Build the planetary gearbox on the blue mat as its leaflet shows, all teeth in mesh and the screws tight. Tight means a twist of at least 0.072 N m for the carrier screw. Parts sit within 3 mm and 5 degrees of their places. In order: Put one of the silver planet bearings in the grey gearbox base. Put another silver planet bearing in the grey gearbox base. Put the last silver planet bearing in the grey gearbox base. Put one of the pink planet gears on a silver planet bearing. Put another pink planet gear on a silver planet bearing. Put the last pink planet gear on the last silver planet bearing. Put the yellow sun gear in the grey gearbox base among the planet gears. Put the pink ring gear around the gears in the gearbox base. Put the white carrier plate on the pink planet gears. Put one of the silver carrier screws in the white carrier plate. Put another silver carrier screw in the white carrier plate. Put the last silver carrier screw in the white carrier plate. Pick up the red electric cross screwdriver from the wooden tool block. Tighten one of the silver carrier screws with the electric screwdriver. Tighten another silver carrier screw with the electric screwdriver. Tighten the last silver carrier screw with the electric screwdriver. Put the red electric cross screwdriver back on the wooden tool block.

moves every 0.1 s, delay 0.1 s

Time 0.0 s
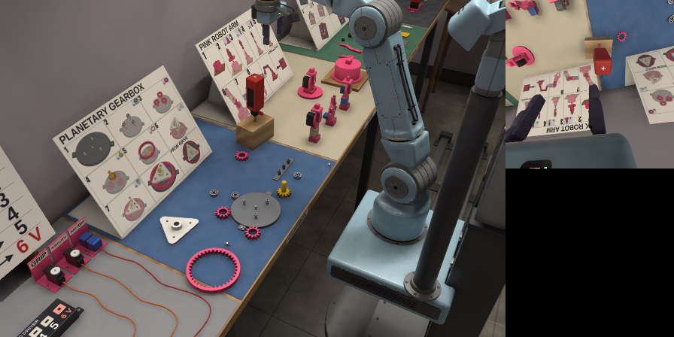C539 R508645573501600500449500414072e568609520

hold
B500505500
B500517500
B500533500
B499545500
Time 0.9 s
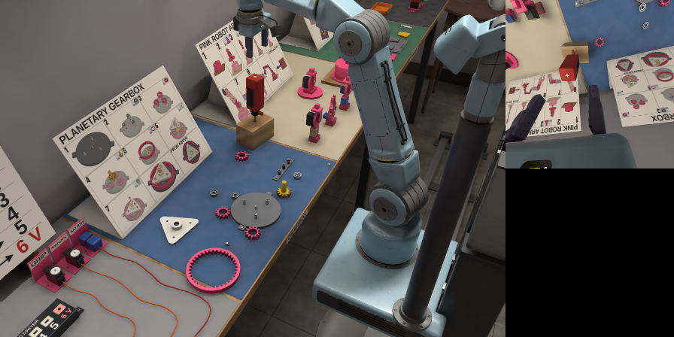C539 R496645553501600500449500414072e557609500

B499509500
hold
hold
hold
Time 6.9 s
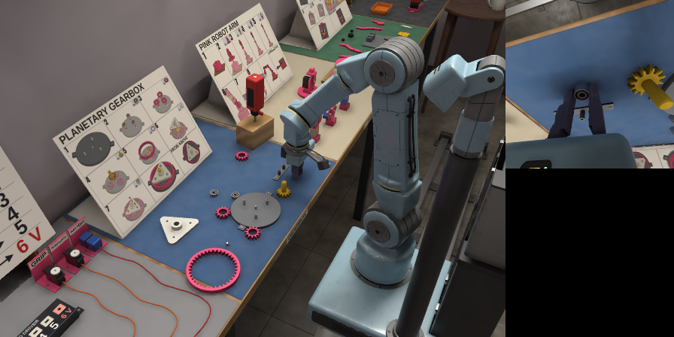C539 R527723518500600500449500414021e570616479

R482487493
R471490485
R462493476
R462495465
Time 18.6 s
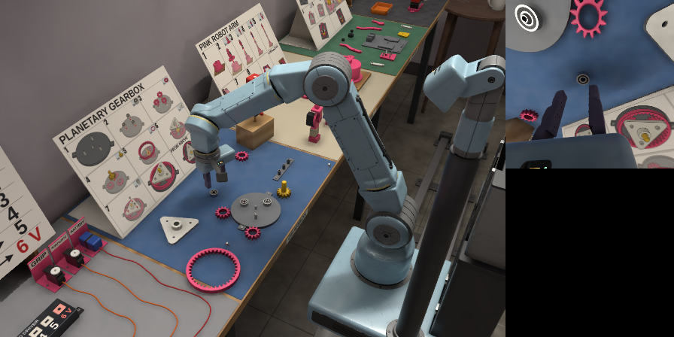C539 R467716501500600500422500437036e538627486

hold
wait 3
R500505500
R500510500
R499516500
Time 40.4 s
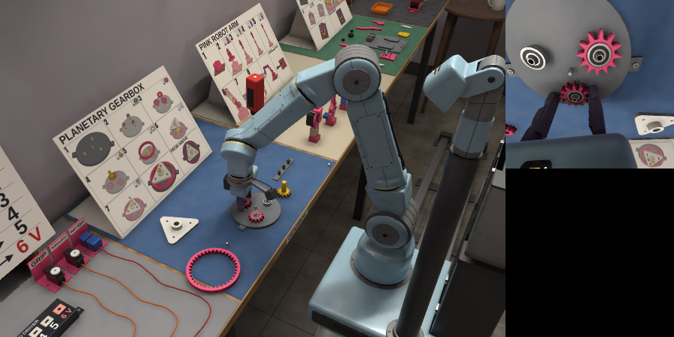C539 R488723486499600500465500406047e551620480

R499483501500499500500
R500483506500495500500
R501487514500489499500
R502492529500480500500
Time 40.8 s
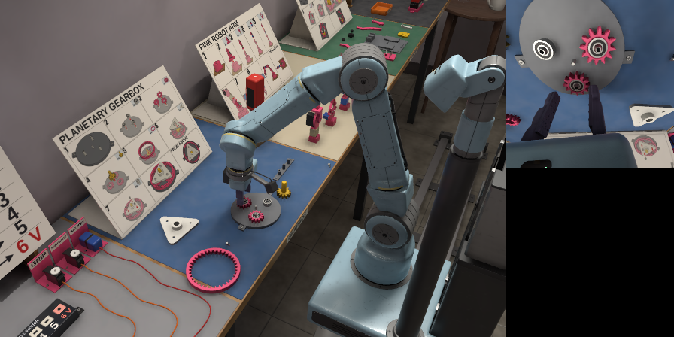C539 R488717486499600500468500405047e555619479

R503498542500473500507
R503500550500469500500
R503500553500467500500
R504500556501466500500
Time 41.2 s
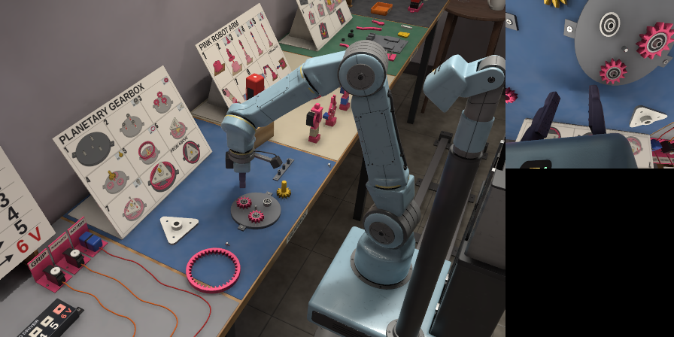C539 R489715500500600500498500400047e555620484

R503500557501465500500
R503500555501466500500
R504501554500467500500
R503500543500473500500
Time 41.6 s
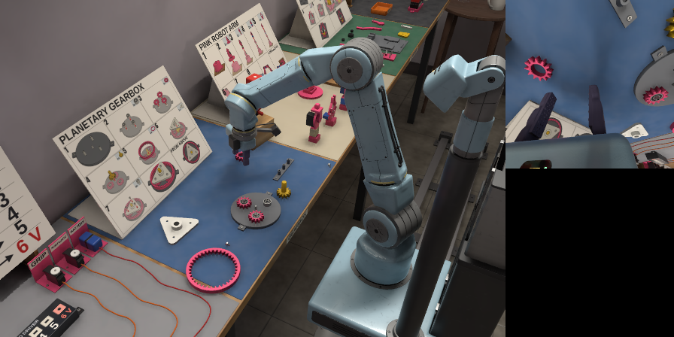C539 R491715528500600500554500416054e554623496

R502500529501482500500
R501500515501490501500
R500500506500496501500
R500500502500498500500
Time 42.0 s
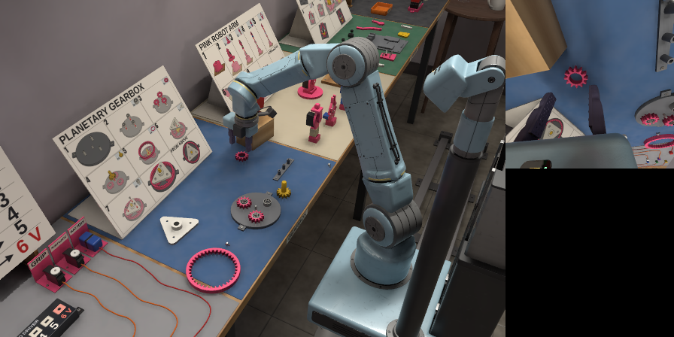C539 R492715541500600500576500435054e554626504

hold
hold
hold
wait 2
R500505500
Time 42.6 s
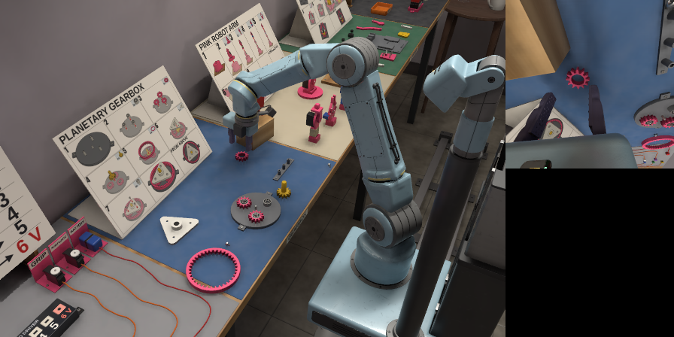C539 R493715542500600500578500437054e554626505

R500511500
R499517500500501500500e497505509
R499519499
R500517500
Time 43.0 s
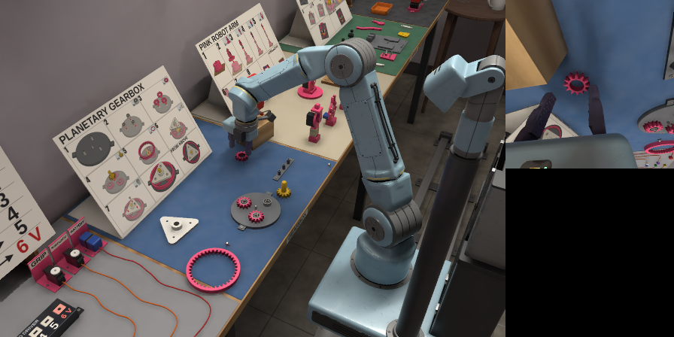C539 R492721542500600500577500436054e553627507

R501512500
R501507500
hold
hold
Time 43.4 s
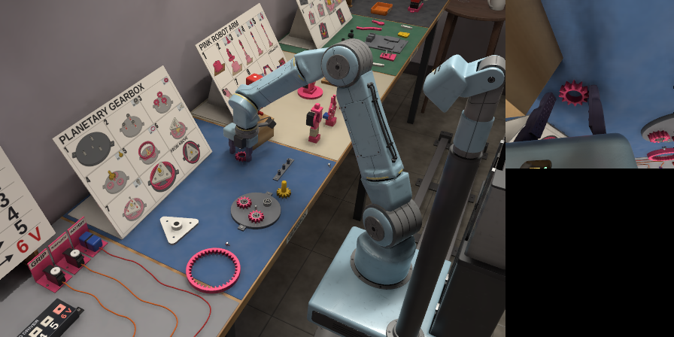C539 R492725542500600500577500436054e552629509

R500500500500500500460
R500500500500500500460
R500500500500500500460
R500500500500500500460
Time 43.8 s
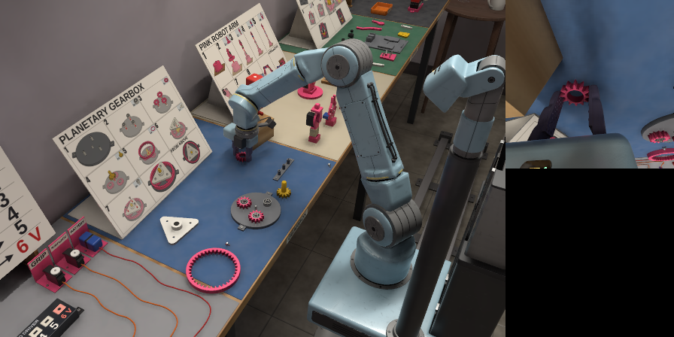C539 R492725542500600500577500436040e552629509

hold
hold
hold
hold
R500493500
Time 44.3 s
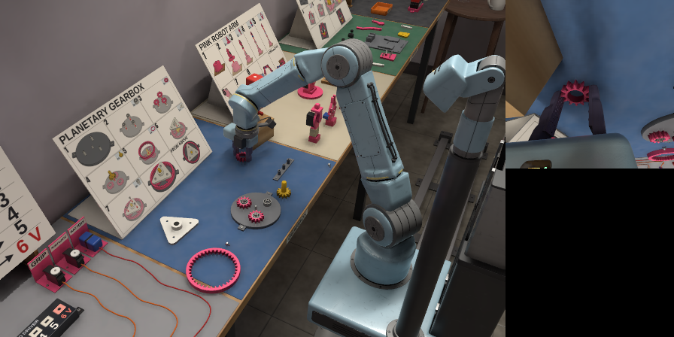C539 R492725542500600500577500436039e552629509

R500487498500501500500
R502485490500507500500
R505488479500514500500
R508491464500522500500
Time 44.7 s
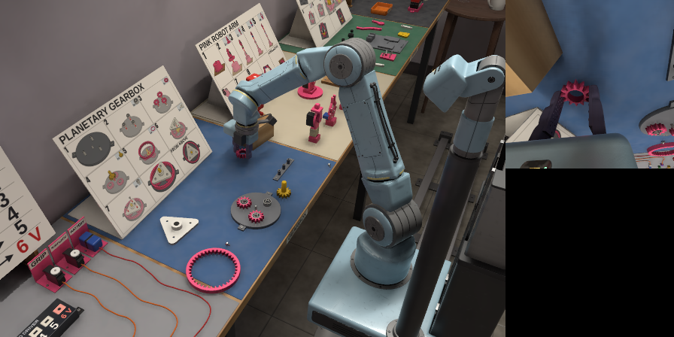C539 R493721540500600500574500433039e554627506

R510493452500530500500
R512494445500534500500
R513494444500536500500
R513494443499537499500
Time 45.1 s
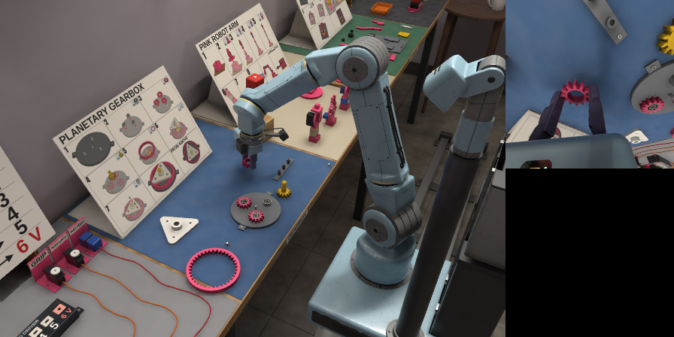C539 R497718520499600501540501408039e558620491

R512494443499536499500
R511495447500534500500
R510495454500530500500
R507497468499520500500
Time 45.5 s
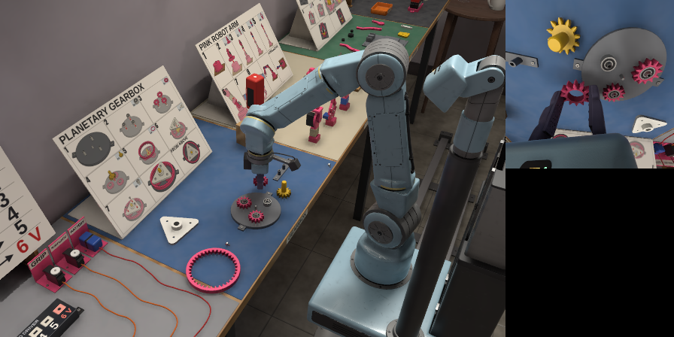C539 R502715496500600501486501401039e565616477

R504498481499512499500
R502499491499506499500
R500499496500502500500
hold
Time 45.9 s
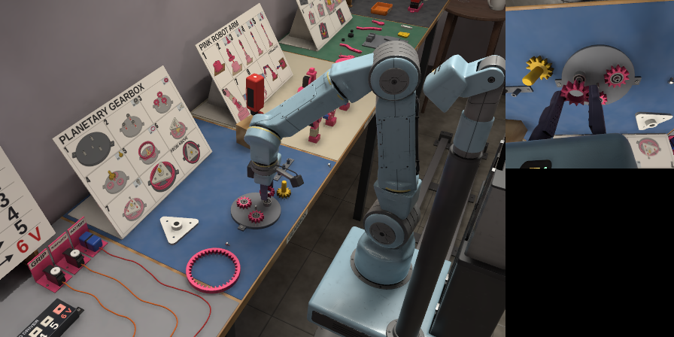C539 R504714486501600500465501406039e569615472

R500500500500500500500
hold
hold
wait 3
R500506500
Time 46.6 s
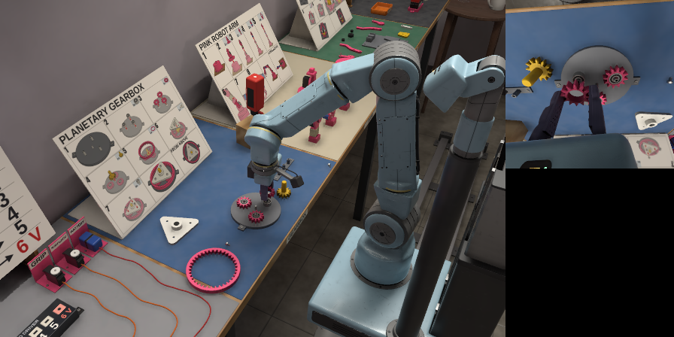C539 R504714486501600501465501406039e569615472

R500511500
R500512500
R500510500
R500508500
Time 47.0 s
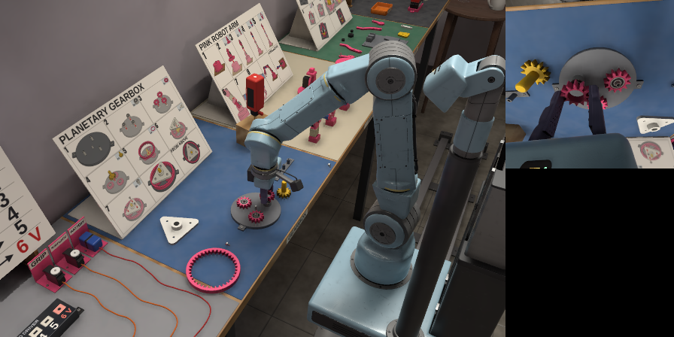C539 R504718486501600500465501406039e567616474

R500506500
R500506500
R500507500
R500508500
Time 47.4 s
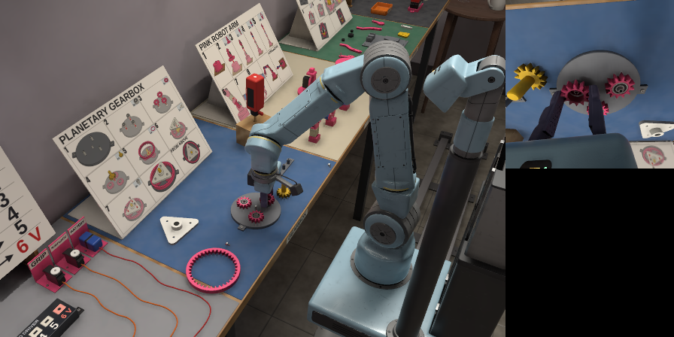C539 R504721486500600501465501406039e565616475

R500508500
R500505500
hold
hold
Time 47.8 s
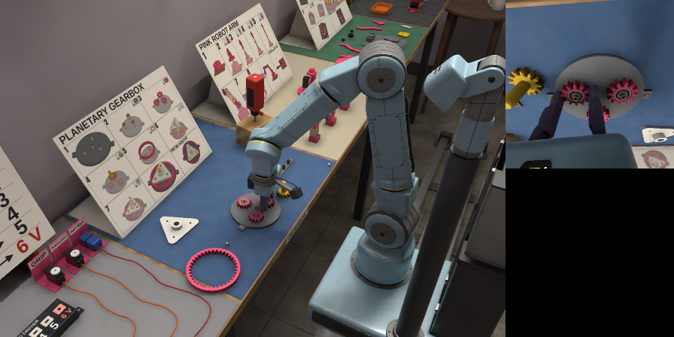C539 R504723486501600501465501406039e563616476

R500502500500500501510
R500502500500500500508
R500502500500500500500
hold
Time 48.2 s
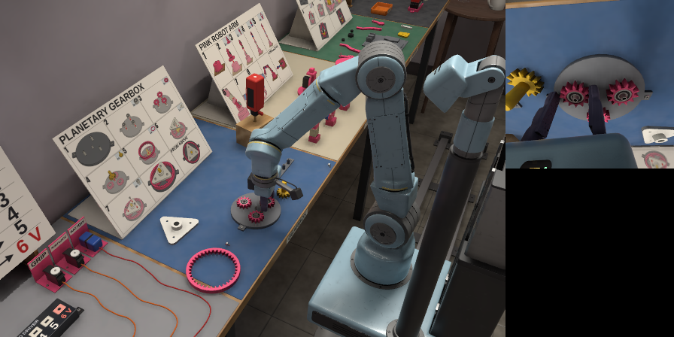C539 R504724486500600501465501406047e563617476

R499499500
R499497499
R499493498
R500487499
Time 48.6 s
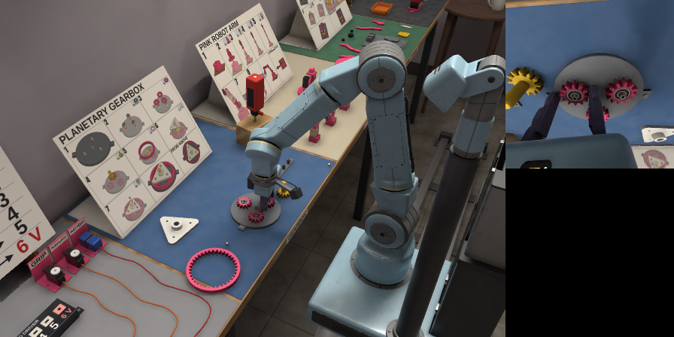C539 R504723486500600501465501406047e563617476

R502480502
R506473507
R511472513
R518477521
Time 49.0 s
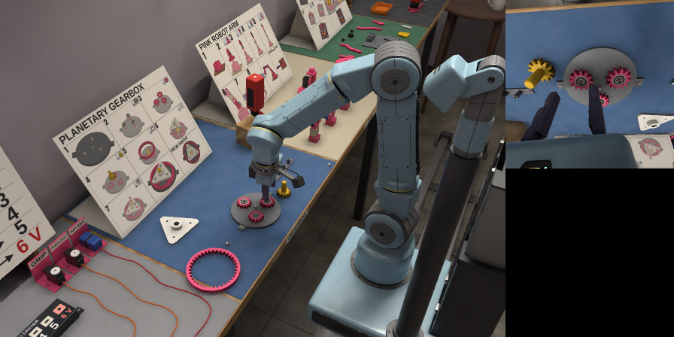C539 R506713488500600501465501406047e569615472

R521487525499500500481
R522497526
R518504522
R511506513
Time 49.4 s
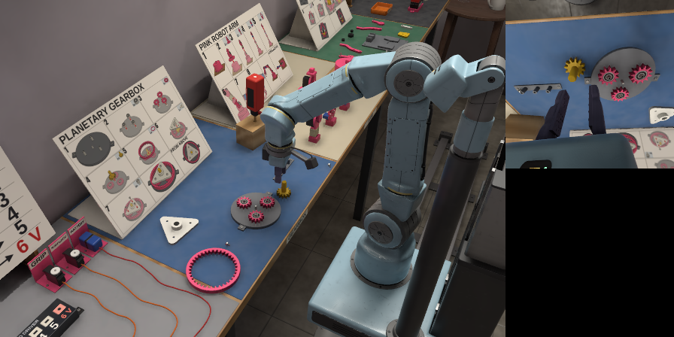C539 R515709498500600500465500406028e577614468

R505506506
R503504503
R501502501
hold
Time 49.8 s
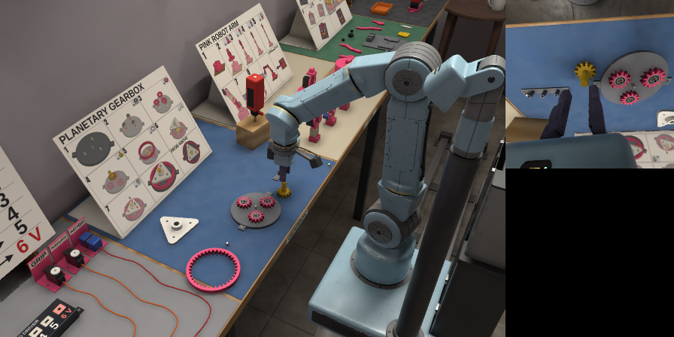C539 R517711501500600500465500406028e577614469

hold
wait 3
R500505500
R500510500
R500515500
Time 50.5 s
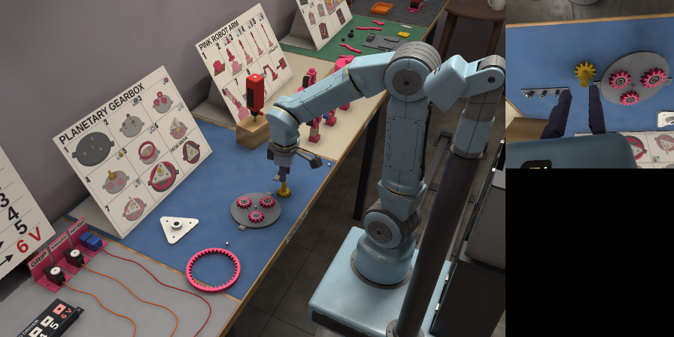C539 R517712501500600500465500406028e577614469

R500516500
R500515500
R500511500
R500506500
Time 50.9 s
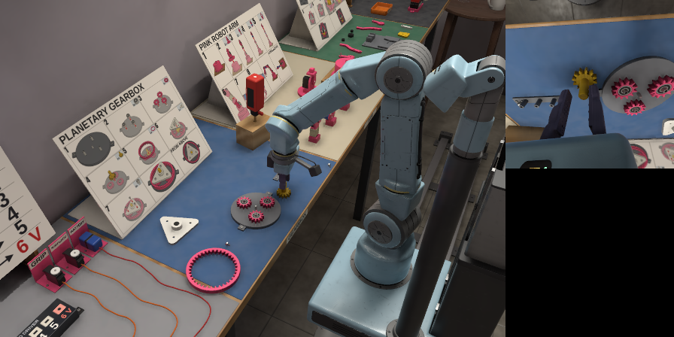C539 R517718501500600500465500406028e573615472

hold
hold
R500500500500500500472
hold
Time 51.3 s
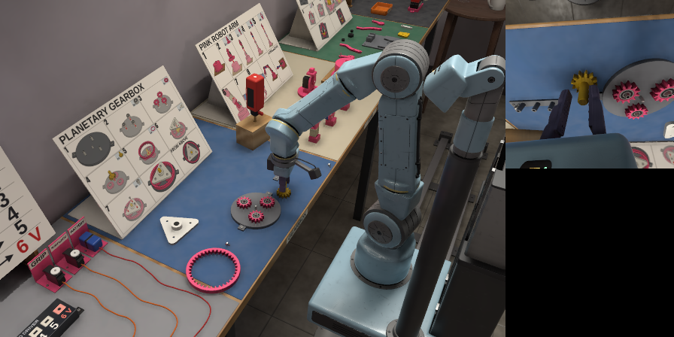C539 R517720501500600500465500406028e572615473

hold
hold
hold
hold
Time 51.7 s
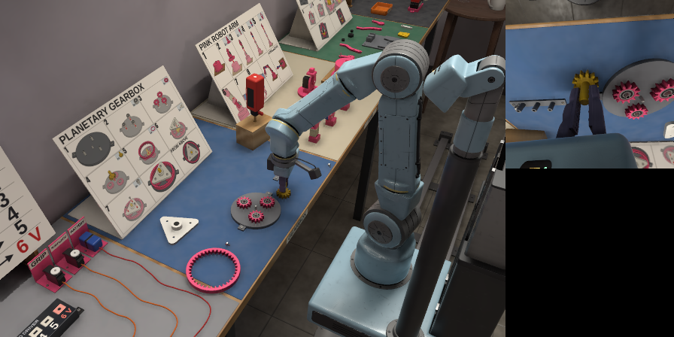C539 R517720501500600500465500406013e572615473

hold
hold
R500493500
R499486499
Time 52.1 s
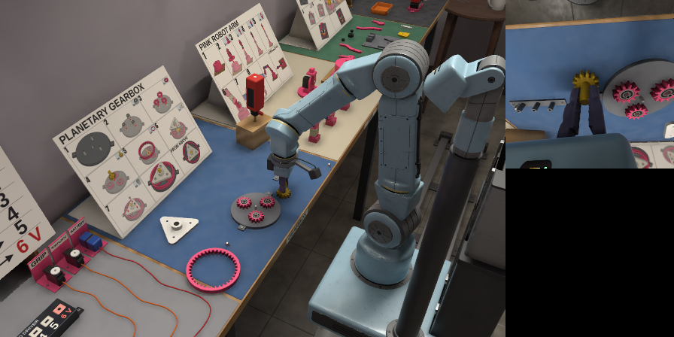C539 R517719500500600500465500406012e572615473

R496481496
R491480492500499500500
R482486485500498500500
R473495478500497499500
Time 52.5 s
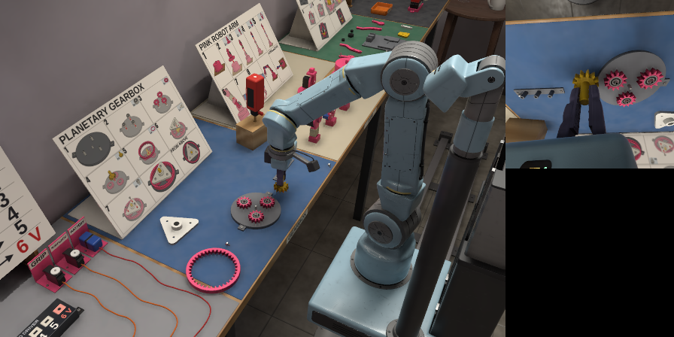C539 R514711498500600500466500406012e576614470

R467500473500497499500
R467500471500497500500
R475500479500498500500
R485500488
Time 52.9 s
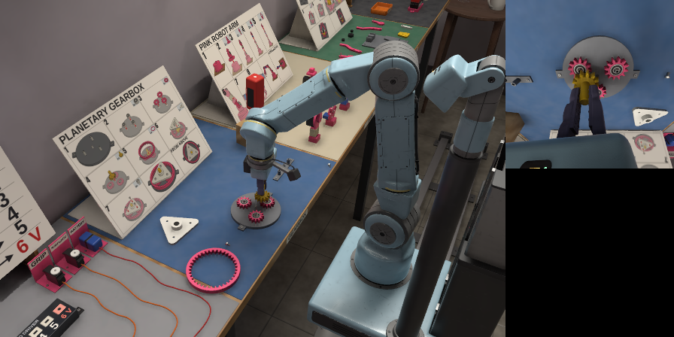C539 R500711487501600501470501405012e568615473

R493500494
R497500497
hold
hold
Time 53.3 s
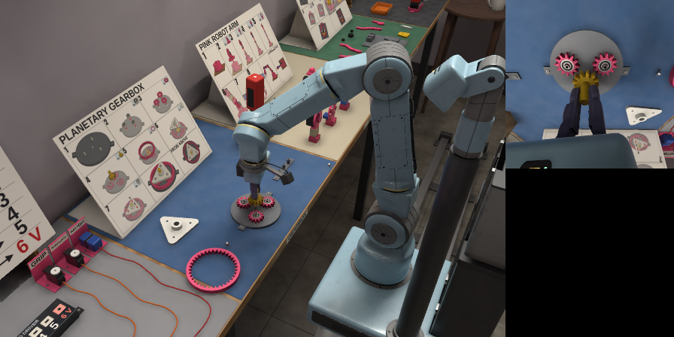C539 R498711485501600500470501405012e565616474

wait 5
R499504500
R499507500
R500506500
R501504500
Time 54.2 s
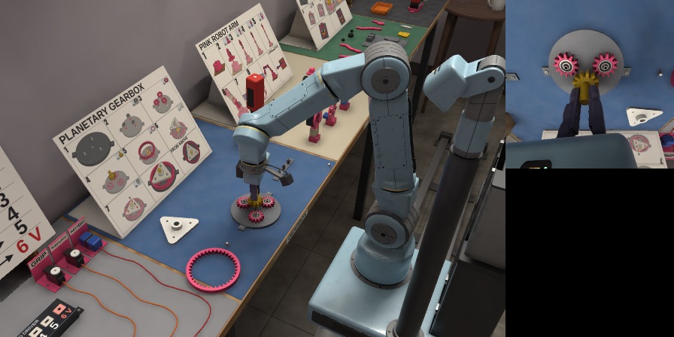C539 R497712485501600501470501405012e564616474

R500504500
R500505500
R500506500
R500507500
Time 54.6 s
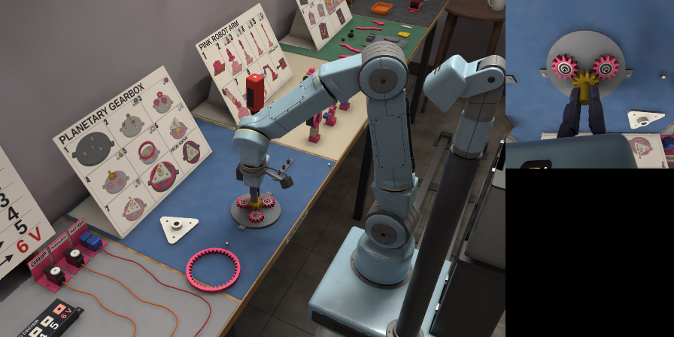C539 R497714485501600500470501405012e563616475

R500508501
R500509500
R500506500
hold
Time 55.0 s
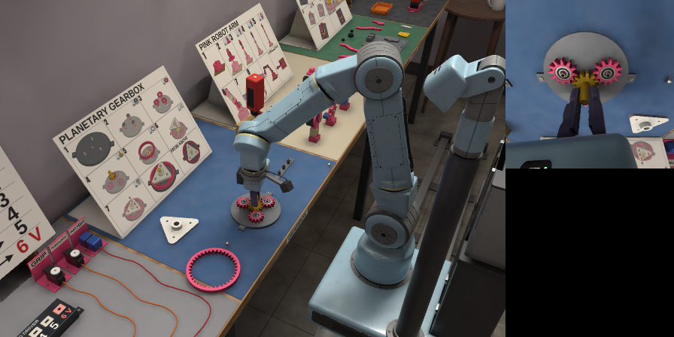C539 R497718485501600500470501405013e561617476

hold
R500503500500500499510
R500503500500500499509
hold
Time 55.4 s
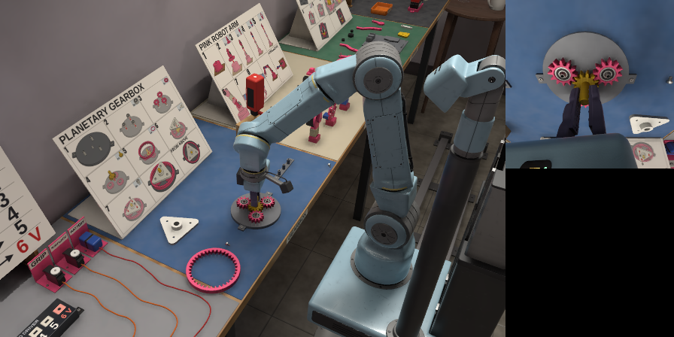C539 R497718484501600500470501405016e561617476

hold
R500498500
R500495499
R499487498
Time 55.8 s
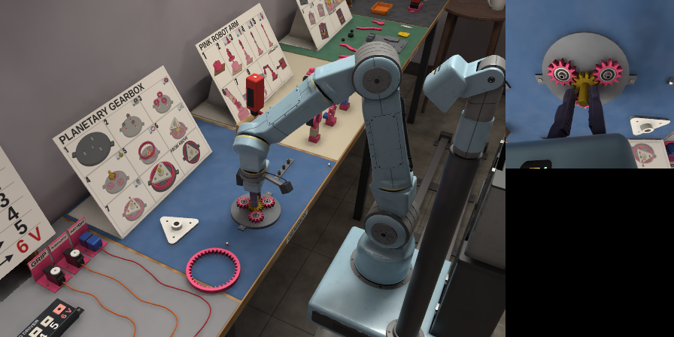C539 R497718485502600500470501405022e561617476

R499478499
R498473496500503500500
R495470490500507500500
R491475480500511500500
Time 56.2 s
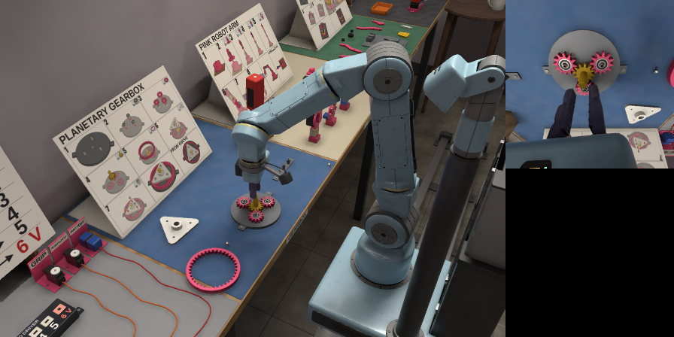C539 R497708483501600501467501406022e565616473

R489484469500515500500
R488493458500517500505
R486498450499519501500
R482500448499520501500
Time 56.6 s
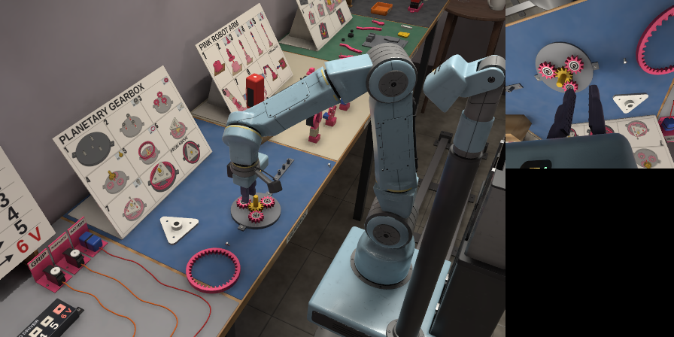C539 R491702468501600501446501416024e565616471

R475500450500521500500
R467500456500521500500
R460501462499521500500e456515500
R456505469499521500500e452518498
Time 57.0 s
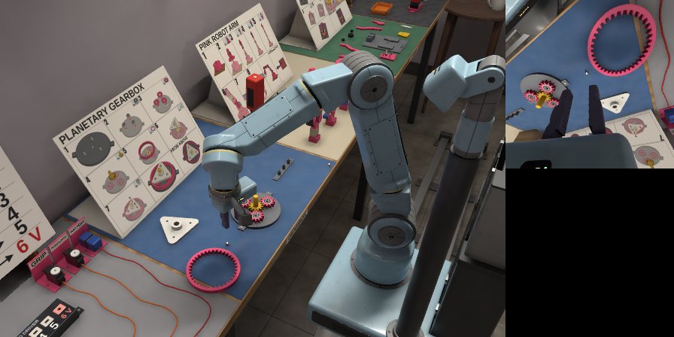C539 R479702447501600501422501437027e553619469

R454512472500522501500e452521493
R460519474500521501500
R469526478500519501500
R480526484500514501500
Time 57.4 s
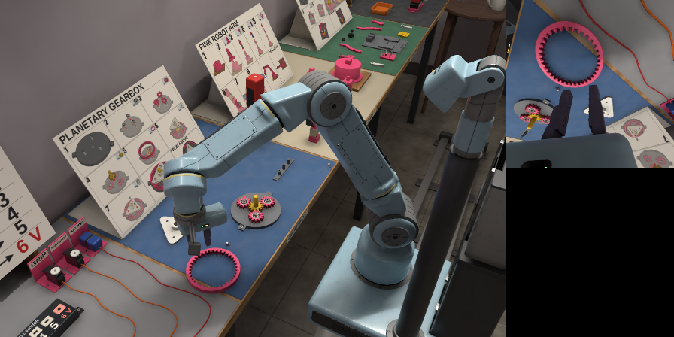C539 R461708435501600500406501465027e533628467

R490518490500509501500
R496510496499505500500
R498505498
hold
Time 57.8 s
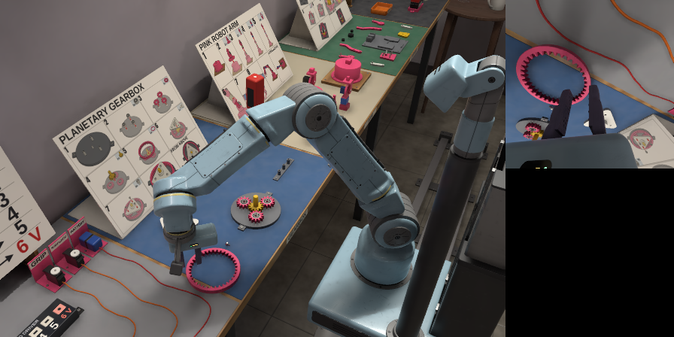C539 R456715431501600500403500477027e525633463

R500500500500500501500
hold
hold
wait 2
R500505500
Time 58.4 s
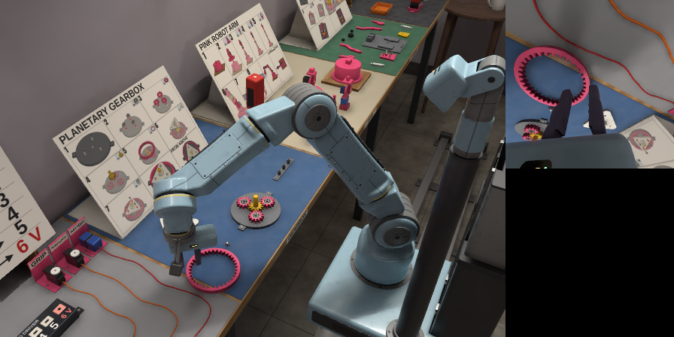C539 R456715431500600500403500477027e525633463

R500511500
R499517501
R499519501500501500500
R499517500
